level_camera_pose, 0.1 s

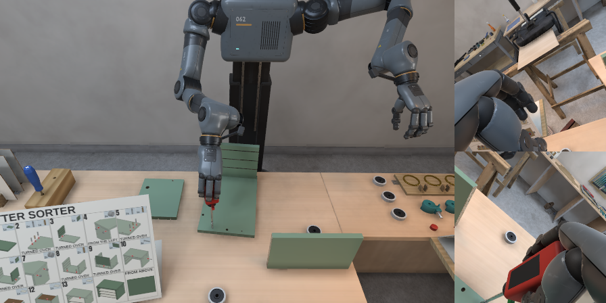R -37 628 603, -7 100 -5, -1 -5 -100, 34, tips 6 22 122, 26 69 124, 6 75 125, -14 65 120. L 539 491 729, 3 99 -11, -25 11 96, 36, tips 17 -21 124, 26 -73 125, 6 -73 124, -15 -74 121. Base. Camera 830, 0 62 78, 100 -1 0
R491657401493600495499495400034t500500500i500500500m500500500r500500500 L635623432503599489475511596036t500500500i500500500m500500500r500500500 B500500500

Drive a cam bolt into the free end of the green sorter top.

R491658401493600496499496400019t515545481i498471488m500483495r500499500 Lt500499499r500499500
